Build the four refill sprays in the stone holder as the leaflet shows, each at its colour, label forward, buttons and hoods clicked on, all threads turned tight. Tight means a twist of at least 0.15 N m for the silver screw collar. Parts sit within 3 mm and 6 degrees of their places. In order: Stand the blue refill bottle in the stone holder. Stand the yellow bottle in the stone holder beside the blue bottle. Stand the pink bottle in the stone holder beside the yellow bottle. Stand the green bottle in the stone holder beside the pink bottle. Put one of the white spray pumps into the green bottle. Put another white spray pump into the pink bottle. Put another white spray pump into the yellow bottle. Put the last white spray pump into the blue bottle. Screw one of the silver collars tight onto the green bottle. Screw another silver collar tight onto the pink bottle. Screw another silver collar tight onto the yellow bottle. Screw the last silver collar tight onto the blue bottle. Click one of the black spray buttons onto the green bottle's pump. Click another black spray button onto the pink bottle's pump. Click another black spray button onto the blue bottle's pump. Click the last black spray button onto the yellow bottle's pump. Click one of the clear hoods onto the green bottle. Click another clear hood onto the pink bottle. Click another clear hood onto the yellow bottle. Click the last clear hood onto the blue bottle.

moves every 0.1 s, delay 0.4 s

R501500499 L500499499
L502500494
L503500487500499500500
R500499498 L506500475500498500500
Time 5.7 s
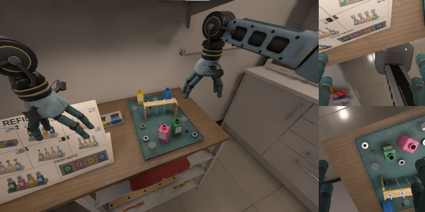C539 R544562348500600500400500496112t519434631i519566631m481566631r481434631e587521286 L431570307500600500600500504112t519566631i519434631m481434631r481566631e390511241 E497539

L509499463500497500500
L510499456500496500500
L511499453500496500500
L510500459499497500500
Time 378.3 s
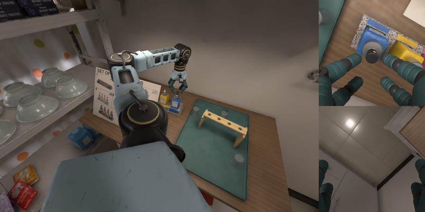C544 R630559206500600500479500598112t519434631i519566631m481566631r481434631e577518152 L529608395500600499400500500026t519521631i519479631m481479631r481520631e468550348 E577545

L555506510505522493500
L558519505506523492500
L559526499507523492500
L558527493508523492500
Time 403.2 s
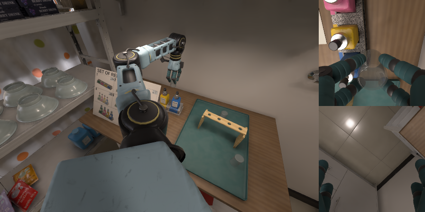C544 R630559206500600500479500598112t519434631i519566631m481566631r481434631e577519152 L521600409501600500549499587015t519516630i519485630m481483630r481517630e472550350 E577545

L436487507
L444497506
L455507504
L470516502
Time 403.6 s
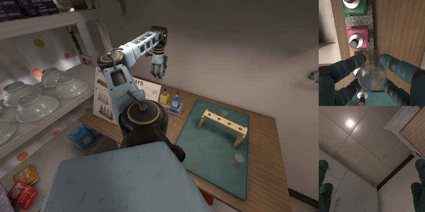C544 R630559206500600500479500598112t519434631i519566631m481566631r481434631e577519152 L499593412501600500549499587015t519516630i519485630m481483630r481517630e461549345 E577545

L482519501
L492514500
hold
hold
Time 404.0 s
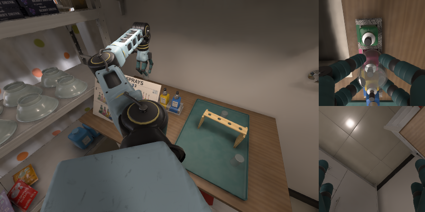C544 R630558206500600500479500598112t519434631i519566631m481566631r481434631e577518152 L479591415501600500549500587015t519516630i519485630m481483630r481517630e456548342 E577545

hold
hold
L499504499
L500509499501500500500e499506500
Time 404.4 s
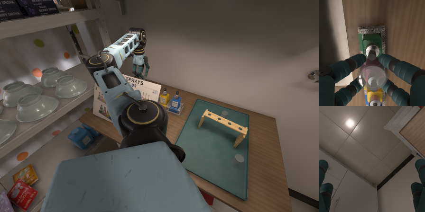C544 R630559206500600500479500598112t519434631i519566631m481566631r481434631e577519152 L475596415500600500549500587015t519516630i519485630m481483630r481517630e455549341 E577545

L500513499
L499514498
L499514498
L499513498
hold
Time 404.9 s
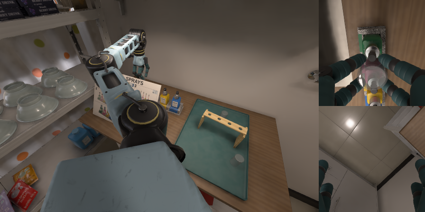C544 R630559206500600500479500598112t519434631i519566631m481566631r481434631e577518152 L475598416500600500549499587015t519516630i519485630m481483630r481517630e455549341 E577545

L500503499
hold
hold
hold
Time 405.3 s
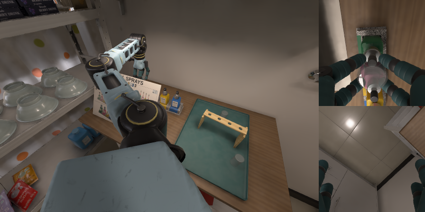C544 R630558206500600500479500598112t519434631i519566631m481566631r481434631e577518153 L475603415500600501549499587015t519516630i519485630m481483630r481517630e454551341 E577545

Re501496499 L499502499t500489496i500517493m500518493r500481492e501496501
L499505499t500488495i500518492m500519492r500480491
L499508499
L499510499i500518492r500480491
L500511499
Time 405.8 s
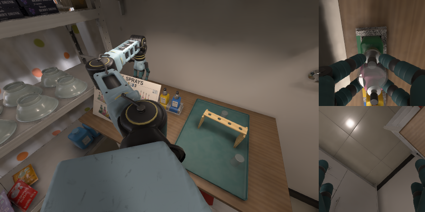C544 R630558206500600500479500598112t519434631i519566631m481566631r481434631e577518153 L475604415500600501549499587015t519516630i519485630m481483630r481517630e454551341 E577545

L500512499
L499511498
L499509498
L499507499
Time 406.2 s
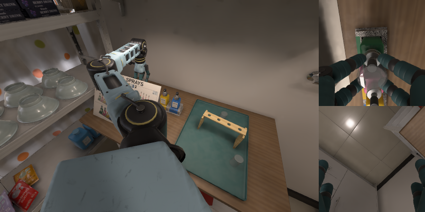C544 R630560206500600500479500598112t519434631i519566631m481566631r481434631e577519152 L475608415500600501549499587014t519515629i519485630m481484630r481517630e454552341 E577545

L499508499
hold
hold
hold
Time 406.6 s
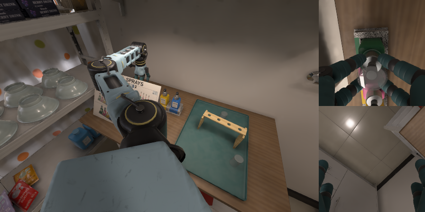C544 R630560206500600500479500598112t519434631i519566631m481566631r481434631e577519152 L475612416500600501549499587014t519515629i519485630m481484630r481517630e454553341 E577545

L499501501
hold
hold
hold
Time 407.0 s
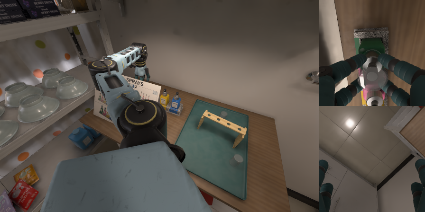C544 R630560206500600500479500598112t519434631i519566631m481566631r481434631e577519153 L475613416500600501549499587013t520515629i519486630m481484629r481517629e455553342 E577545

hold
L499500500
hold
hold
L499500499i500519491r500481492
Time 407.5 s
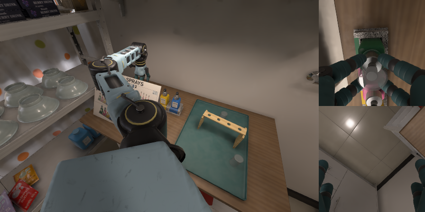C544 R630560206500600500479500598112t519434631i519566631m481566631r481434631e577519153 L475612416500600501549499587013t520515629i519485630m481484629r481517630e455553342 E577545

hold
L499499499
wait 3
Lt499493497i500512495m500512495r500487495
Lt500498499i500503499m500503499r500497499
Lt500502500i500498500m500498500r500502500
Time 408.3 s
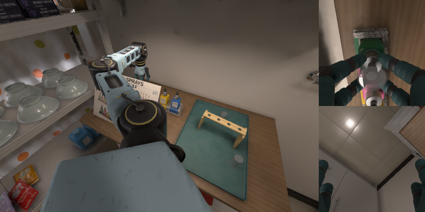C544 R630560206500600500479500598112t519434631i519566631m481566631r481434631e577519152 L475612416500600501549499587013t520515629i519485630m481484629r481517630e455553342 E577545

Lt500503500i500497500m500497500r500503500
Lt500506500i500493500m500494500r500506500
Lt499508501i500491501m500493501r500507501
Lt499508501i500490501m500492501r500508501
Lt499504501i500494501m500495501r500504501
L499497499i500498501m500498501
L499489498
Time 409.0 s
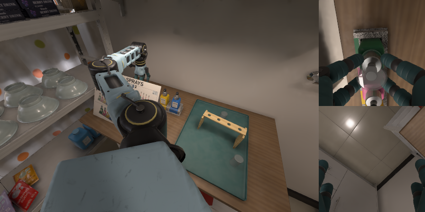C544 R630560206500600500479500598112t519434631i519566631m481566631r481434631e577519152 L475612416500600501549499587026t520521629i519479630m481478630r481523630e455553341 E577545

L500477498t500500501r500499500
L500459498
L504447497
L513442494e506487505
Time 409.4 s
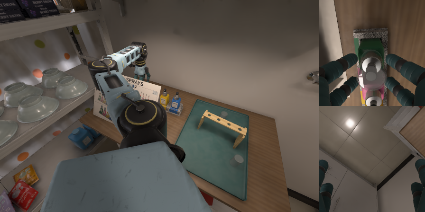C544 R630560206500600500479500598112t519434631i519566631m481566631r481434631e577519152 L475612416500600501549499587036t519526630i519473631m481474631r481527631e455553341 E577545

L527447489e508490506
L544465483e508495506
L556486478499500501500e509501506
L562503476
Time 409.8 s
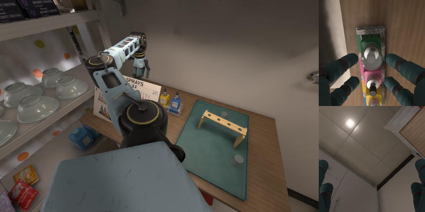C544 R630560206500600500479500598112t519434631i519566631m481566631r481434631e577519152 L476598415500600501549499587035t519526631i519474631m481474631r481526631e454549341 E577545

L563513475
L564517475
L564519474
L564520474
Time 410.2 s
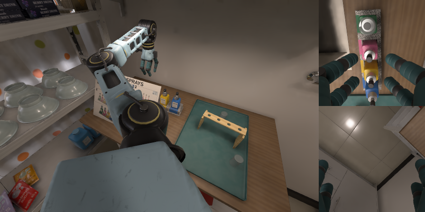C544 R630560206500600500479500598112t519434631i519566631m481566631r481434631e577519152 L491588410499600501549499587035t519526631i519474631m481474631r481526631e456547342 E577545

L563520474
L564520474
L564520474
L564520475
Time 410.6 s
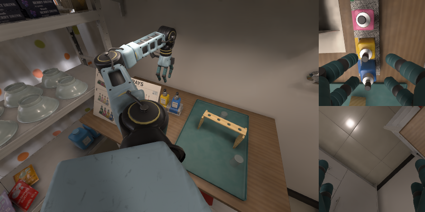C544 R630560206500600500479500598112t519434631i519566631m481566631r481434631e577519152 L512593402499600501549500587035t519526631i519474631m481474631r481526631e461548345 E577545

L563520475
L563520475
L563520474
L563519475499500499500
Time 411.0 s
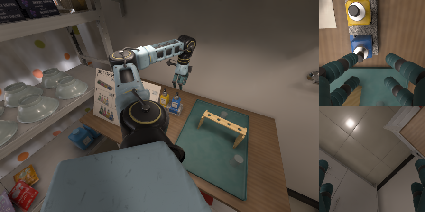C544 R630560206500600500479500598112t519434631i519566631m481566631r481434631e577519152 L537602393498600500549500587035t519526631i519474631m481474631r481526631e474549350 E577545

L563519475
L563519475e557508498
L563520475
L562520475
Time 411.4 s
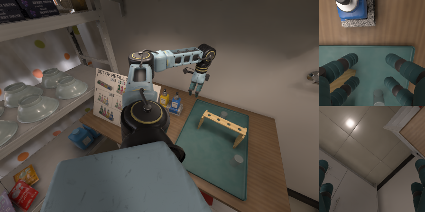C544 R630560206500600500479500598112t519434631i519566631m481566631r481434631e577519152 L556608386499600500549501587035t519526631i519474631m481474631r481526631e485551353 E577545

L559520476
L553521479
L543521482
L531521487
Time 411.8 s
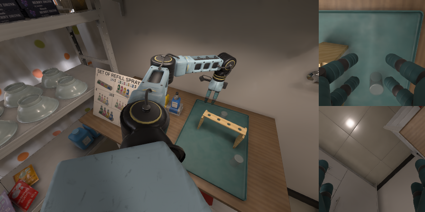C544 R630560206500600500479500598112t519434631i519566631m481566631r481434631e577519152 L581616376498600499549502587035t519526631i519474631m481474631r481526631e509554351 E577545

L519518491
L509511495
hold
hold
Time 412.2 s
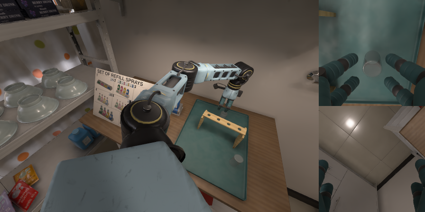C544 R629560206500600500479500598112t519434631i519566631m481566631r481434631e576519152 L596622371499600499549502587035t519526631i519474631m481474631r481526631e523557346 E577545

hold
L498505498
L498511497501499499500
L498516497
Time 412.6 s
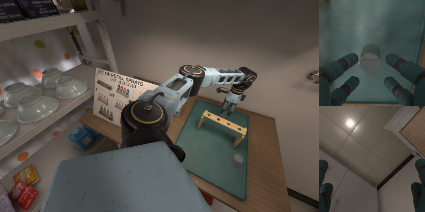C544 R629560206500600500479500598112t519434631i519566631m481566631r481434631e576519152 L600626369499600499549501587035t519526631i519474631m481474631r481526631e528560343 E577545

L498517498
L498517499500500499500
L498515499
L498510498
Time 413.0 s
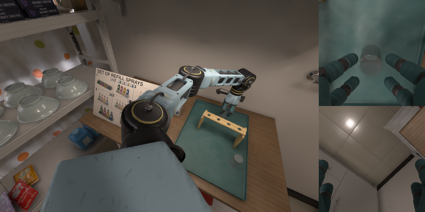C544 R629560206500600500479500598112t519434631i519566631m481566631r481434631e576519152 L599629369500600500548500588035t519526631i519474631m481474631r481526631e528560343 E577545

hold
L499500499
L499499499
hold
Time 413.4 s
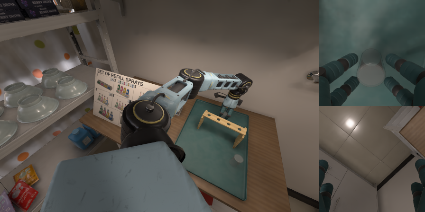C544 R629560206500600500479500598112t519434631i519566631m481566631r481434631e576519152 L599635369500600500548500588035t519526631i519474631m481474631r481526631e528563342 E577545

hold
Lt500495500i500506500m500505500r500495500
hold
Lt500495500i500506500m500505500
Lt500494500i500506500m500505500r500495500
Lt500495500i500506500m500505500r500495500
Lt500494500i500506500m500505500
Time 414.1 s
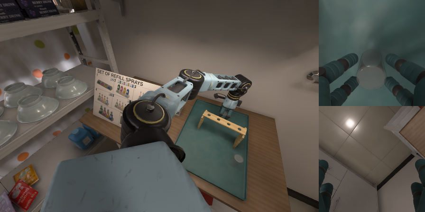C544 R629560206500600500479500598112t519434631i519566631m481566631r481434631e576519152 L599636369501600500548500588031t519524631i519476632m481476631r481524631e528563342 E577545

Lt500499500i500502500m500501500r500499500
Lt500495498i500508497m500507498r500494498
Lt500492496i500514494m500513495r500487495
Lt500489495i500518492m500518493r500483493
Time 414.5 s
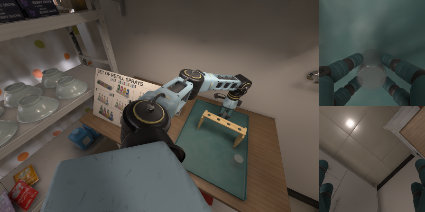C544 R629560206500600500479500598112t519434631i519566631m481566631r481434631e576519152 L599636369501600500548500588019t519518631i519482632m481481631r481519631e528563342 E577545

L499494499i500516493r500484494
L498485499m500516494
L491473503
L479464509r500486495
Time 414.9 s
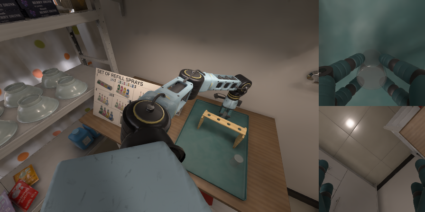C544 R629560206500600500479500598112t519434631i519566631m481566631r481434631e576519152 L599636369501600500548500588016t519516631i519484631m481482631r481518631e528563342 E577545

L465462515
L454464521
L446469525
L443473527
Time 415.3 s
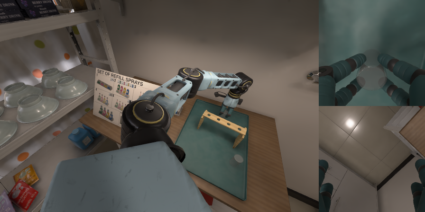C544 R629560206499600500479500598112t519434631i519566631m481566631r481434631e576519152 L598632369501600500548500588014t519515630i519485631m481483631r481517630e527561344 E577545

L441476527
L441477527
L440477528
L440477528
